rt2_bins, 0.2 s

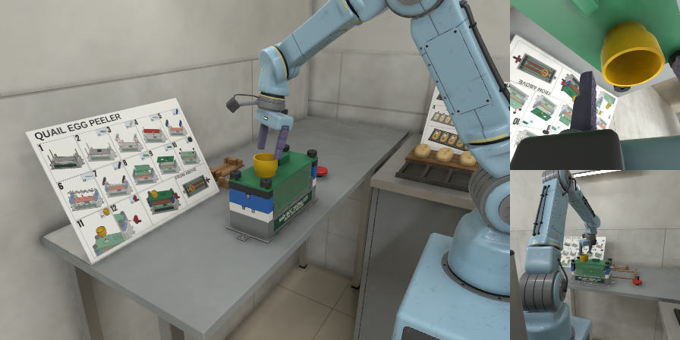R 568 44 193, 11 19 -98, -89 46 -1, 67. Base. Camera 109 756 474, 52 -77 -38, -83 -56 0

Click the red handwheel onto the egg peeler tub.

0 125 105 139 121 124 150 17 128 128 128
